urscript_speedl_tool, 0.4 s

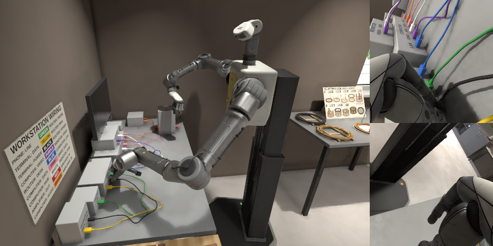R -49 558 1365, -15 98 -14, 69 0 -73, 17, tips 15 27 134, 16 74 135, 7 47 80, -11 44 71. L -369 737 880, -54 84 -8, 14 0 -99, 0, tips 17 -40 134, 17 -61 136, 7 -49 67, -11 -47 60. Base. Camera 776, 1 42 91, 100 -1 0

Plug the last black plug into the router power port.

speedl(in_tool([0.001, 0.000, 0.000, 0.00, 0.00, 0.00]), a=5) # right
rq_move(213) # right
set_thumb([0.000, 0.000, 0.000]) # right
set_index([0.000, 0.000, 0.000]) # right
set_middle([0.000, 0.000, 0.000]) # right
set_ring([0.000, 0.000, 0.000]) # right
speedl(in_tool([-0.018, 0.000, 0.014, 0.00, 0.00, 0.00]), a=5) # left
rq_move(255) # left
set_thumb([0.000, 0.000, 0.000]) # left
set_index([0.000, 0.000, 0.000]) # left
set_middle([0.000, 0.000, 0.000]) # left
set_ring([0.000, 0.000, 0.000]) # left
set_base([-0.001, 0.000, 0.001])
